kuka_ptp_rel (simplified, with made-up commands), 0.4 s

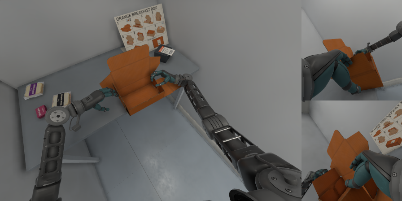R joints 32 22 -4 51 123 -78 -29, 619 -235 899, -18 98 -7, 90 20 39, 40, tips 15 19 125, 21 74 126, 4 75 125, -11 65 122. L joints 30 26 -24 99 82 -62 -37, 559 48 936, 11 -52 -85, -37 77 -52, 77, tips 15 -1 124, 21 -92 125, 4 -93 125, -13 -93 122. Torso joints 288. Base. Camera 222 -28 1436, 45 -20 -87, -41 -91 0

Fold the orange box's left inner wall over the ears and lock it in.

R: PTP_REL {A1 -0.11, A2 0.01, A3 0.02, A4 0.14, A5 0.01, A6 0.04, A7 0.04}
R: GRIP(52.3)
L: PTP_REL {A1 6.60, A2 -3.94, A3 -3.67, A4 -8.25, A5 1.15, A6 -3.81, A7 -6.11}
L: GRIP(76.4)
